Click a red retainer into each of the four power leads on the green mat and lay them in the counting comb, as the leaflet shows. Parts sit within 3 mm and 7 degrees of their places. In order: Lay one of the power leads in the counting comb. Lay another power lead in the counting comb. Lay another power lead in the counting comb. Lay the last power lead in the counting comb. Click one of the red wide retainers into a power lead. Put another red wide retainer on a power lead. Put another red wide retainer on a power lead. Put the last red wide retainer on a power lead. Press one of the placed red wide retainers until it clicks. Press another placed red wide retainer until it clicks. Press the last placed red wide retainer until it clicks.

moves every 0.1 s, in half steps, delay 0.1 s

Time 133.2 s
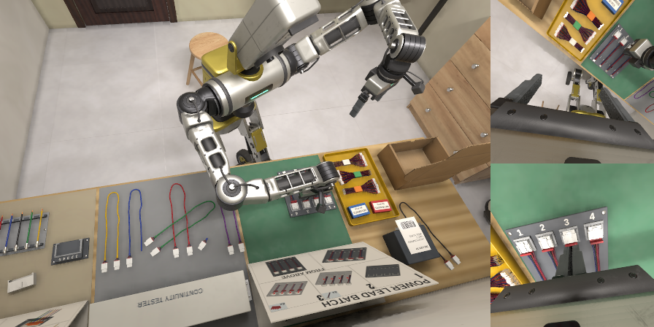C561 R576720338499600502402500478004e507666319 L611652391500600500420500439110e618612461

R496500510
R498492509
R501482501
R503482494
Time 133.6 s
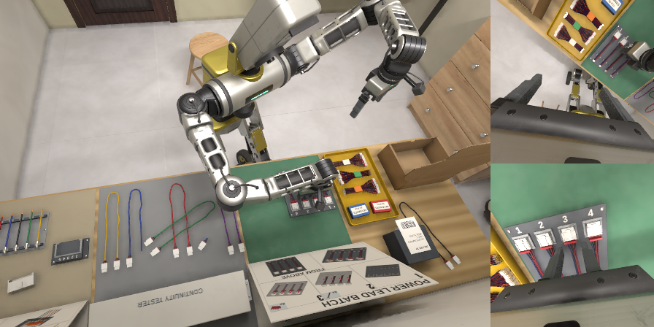C561 R576719339500600500402500478034e506666319 L611652391500600500420500439110e618612461

R503490484
R503500479
R503504484
hold
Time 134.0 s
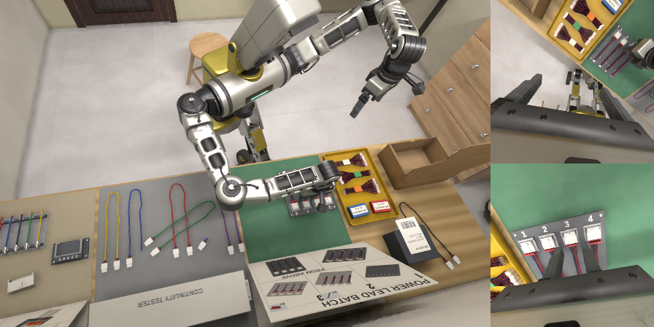C561 R576718336500600500402500478034e506665319 L611652391500600500420500439110e618612461

hold
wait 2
R500504500
R500510500
R500510500
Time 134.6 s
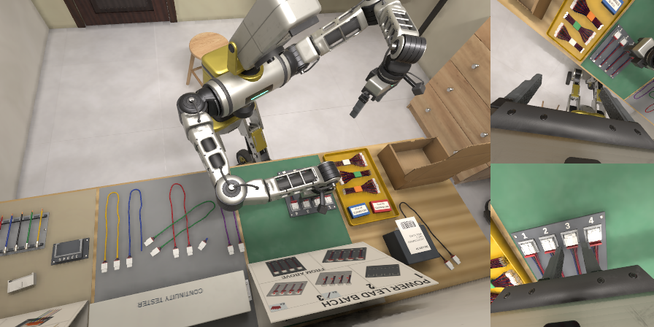C561 R576718336500600500402500478034e506665319 L611652391500600500420500439110e618612461

hold
hold
R500500500499500499466
hold
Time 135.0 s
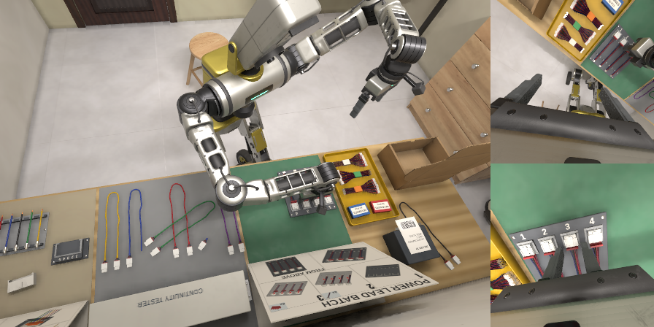C561 R576719336500600500402500478034e506666319 L611652391500600500420500439110e618612461

hold
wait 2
R499500504
R499500507
hold
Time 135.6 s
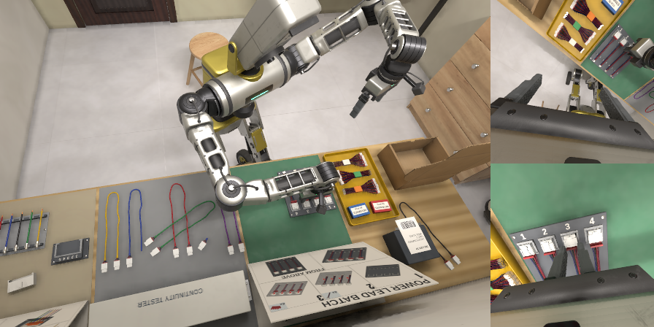C561 R576719336500600500402500478021e506666319 L611652391500600500420500439110e618612461

R497500506501500501500
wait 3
R500500503
R501500499501500501513
hold
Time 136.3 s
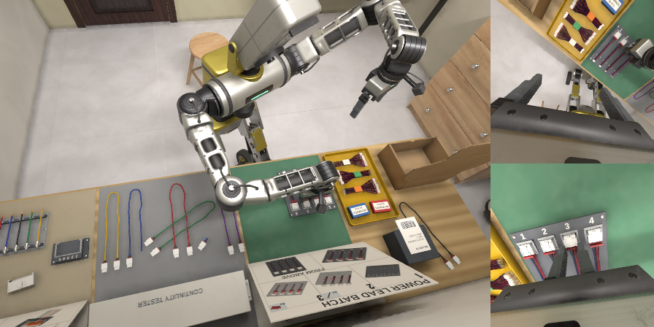C561 R576719336500600499402500479021e506666319 L611652391500600500420500439110e618612461

hold
hold
hold
R500494500
R494486500
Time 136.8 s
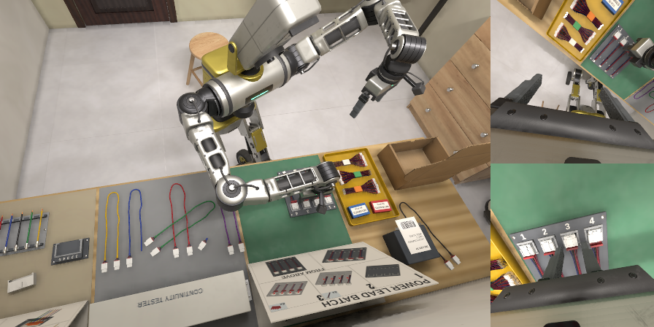C561 R576719336500600499402500479034e506666319 L611652391500600500420500439110e618612461

R475482504
R452486508500500500473
R445500510e457498482
R451512510e460502485
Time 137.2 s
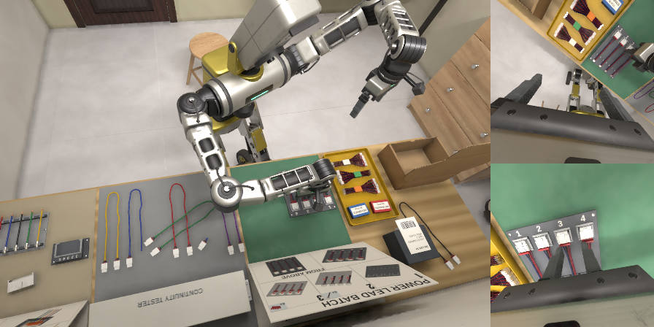C561 R571716337500600499402500479025e502665317 L611652391500600500420500439110e618612461

R472520507e475504491
R490520502
R500512494
R502506489
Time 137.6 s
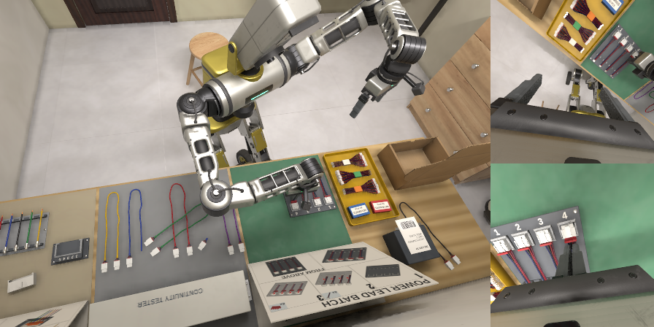C561 R565720338500600499402500479004e496665315 L611652391500600500420500439110e618612461

R505504483
R506502478
R505500480
R506502476
